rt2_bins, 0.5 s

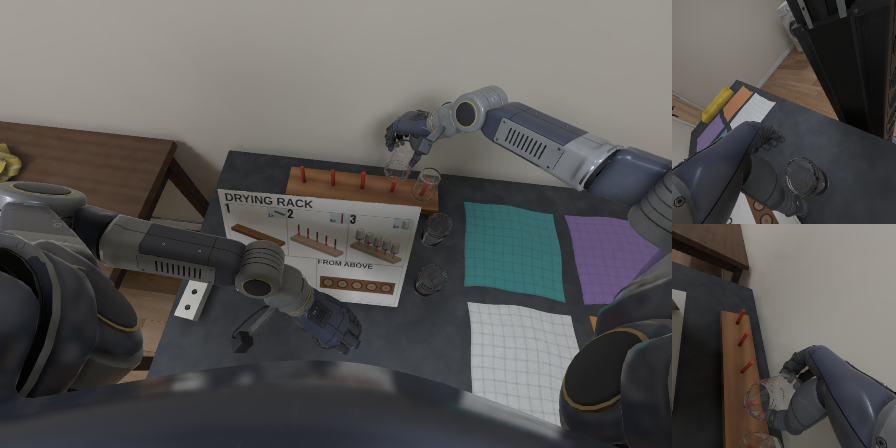R 585 -105 210, 0 -1 -100, 66 75 -1, 50, tips 17 12 124, 20 76 125, 4 77 126, -12 70 122, -28 72 110. L 159 35 151, 0 0 -100, 42 91 0, 89, tips 15 5 124, 21 -98 125, 4 -99 125, -12 -99 121, -28 -99 105. Base. Head 6 64. Camera 96 6 800, 43 4 -90, 10 -99 0

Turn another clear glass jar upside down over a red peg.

0 128 128 100 128 128 128 163 127 128 128 128 128 128 128 128 128 128 128 128 128 128 128 128 128 115 128 128 128 19 128 128 128 128 128 128 128 128 128 128 128 128 128 128 128 128 128 128 128 128
